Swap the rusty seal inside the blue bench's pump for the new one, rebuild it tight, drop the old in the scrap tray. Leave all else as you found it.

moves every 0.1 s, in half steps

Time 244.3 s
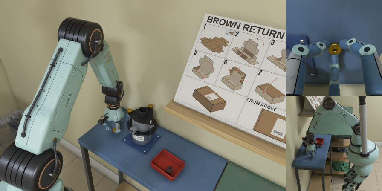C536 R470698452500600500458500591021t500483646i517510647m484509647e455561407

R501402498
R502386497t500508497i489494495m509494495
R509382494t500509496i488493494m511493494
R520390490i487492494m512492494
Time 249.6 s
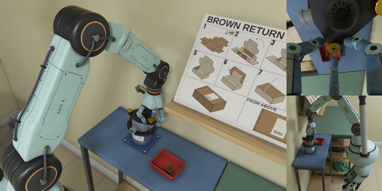C536 R513662431500600500597500526044t500470647i526515647m474515647e463547382

R523498499
R521500508
R513500519
R508500530t500504499
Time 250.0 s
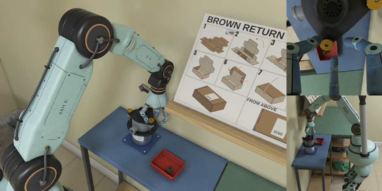C536 R517662433500600500597500526049t500463648i526515647m474515647e465549383

R514500532t500507499
R523500527t500509498
R533500519t500511498
R539502511t500512497
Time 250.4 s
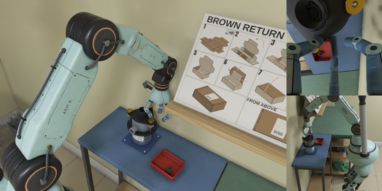C536 R522662439500600500597500525044t500471647i526515647m474515647e468552387

R536500492t500507498
R528500471t500499500
R509500454t500496501
R488500449t500496501
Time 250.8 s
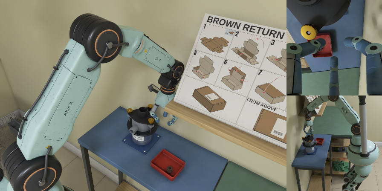C536 R526662432500600500597500526043t500472646i526515647m474515647e470552385

R470500466
R462500494
R465500514
R473500523
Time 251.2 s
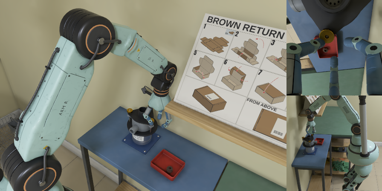C536 R519662429500600500597500526043t500472646i526515647m474515647e466549382

R482500534t500498501
R494500542
R512502538t500506499
R524502528t500508498
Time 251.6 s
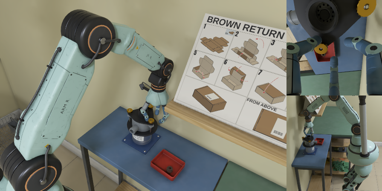C536 R518662437500600500597500526048t500464648i526515647m474515647e466550385

R533500519t500509498
R539500511t500510497
R539500491t500507498
R528500471t500500499
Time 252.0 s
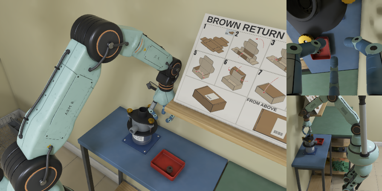C536 R525663437500600500597500526042t500474645i526515647m474515647e470554387

R509500454t500497501
R488500449
R472500467
R464500496
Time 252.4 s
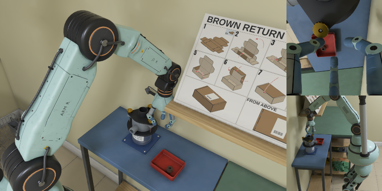C536 R522663429500600501597500526044t500471646i526515647m474515647e468550382

R465500514
R472500522
R482500534t500498501
R495500544
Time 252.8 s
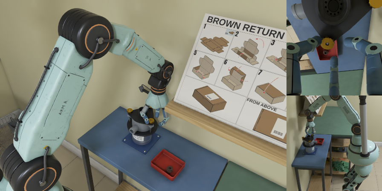C536 R517662433500600500596500526048t500464648i526515647m474515647e465549383

R512502538t500506499
R523502527t500508498
R531500518t500509498
R541500512t500510497
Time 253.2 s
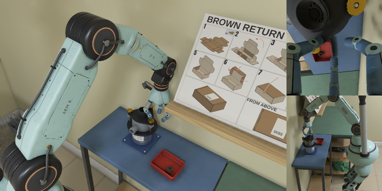C536 R521663439500600500597500526044t500470647i526515647m474515647e468552387

R540500492t500508498
R531500471t500501500
R509500454t500497501
R488500449
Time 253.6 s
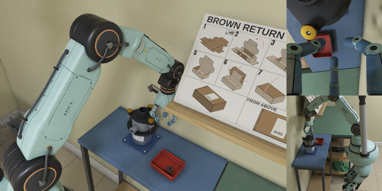C536 R526663433500600500597500526042t500473646i526515647m474515647e470552385

R487500463
hold
hold
hold
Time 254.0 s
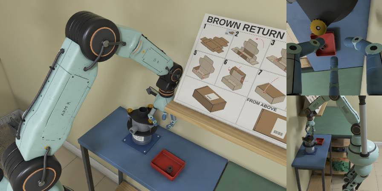C536 R525663429500600500597500526044t500471646i526515647m474515647e469550382

R482500504
R465500507
R465498514
R472500522
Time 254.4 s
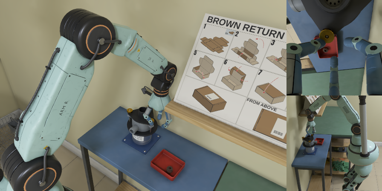C536 R520663429500600500597500526043t500473646i526515647m474515647e466549382

R483500537t500497501
R495500544
R513502537
R526502526t500508498
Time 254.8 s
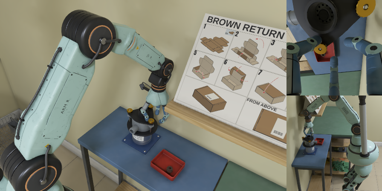C536 R518663437500600500597500526049t500464648i526515647m474515647e466550385

R534500518t500509498
R537500510t500510497
R535500489
R528500468t500499500
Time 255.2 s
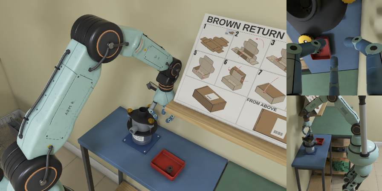C536 R526663437500600500597500526042t500473645i526515647m474515647e470554387

R507500453t500497501
R487500451
R471500469
R464500496
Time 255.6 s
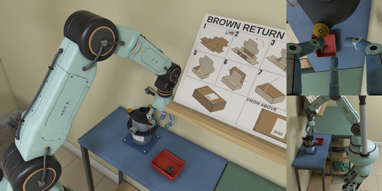C536 R522663429500600501597500526044t500471646i526515647m474515647e468550382

R465500514
R472500524
R483500537t500498501
R497500542
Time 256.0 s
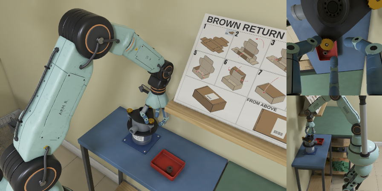C536 R517663433500600500596500526048t500464648i526515647m474515647e465549383

R514502535t500506499
R525502526t500508498
R533500519t500510498
R539500511t500510497
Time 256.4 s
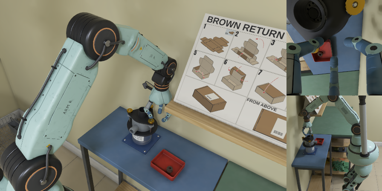C536 R522663439500600500597500526044t500471647i526515647m474515647e468552387

R537500490
R528500468t500499500
R507500453t500497501
R488500449
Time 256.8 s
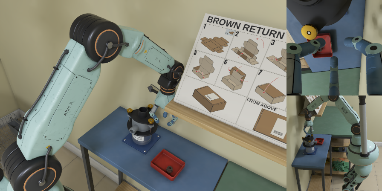C536 R526663431500600500597500526043t500472646i526515647m474515647e470552385

R471500469t500498501
R462500497
R465500514
R472500524
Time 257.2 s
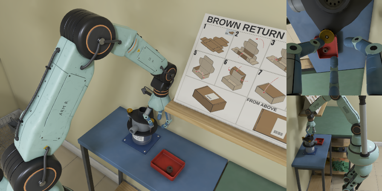C536 R519663429500600500596500526045t500469647i526515647m474515647e466549382

R483500537t500499500
R497500542
R514502535t500506498
R525502526t500508498
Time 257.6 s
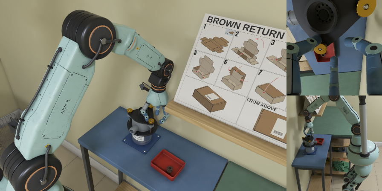C536 R518663437500600500597500526049t500463648i526515647m474515647e466551385

R533500519t500510498
R539500511t500511498
R537500490t500505499
R528500468t500499500
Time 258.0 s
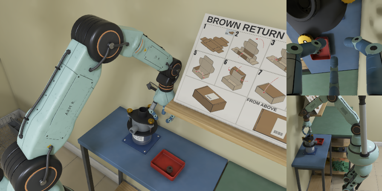C536 R526663437500600500597500526042t500474646i526515647m474515647e471554387

R507500453t500497501
R491500449t500497501
R488500466
R494500488t500499500
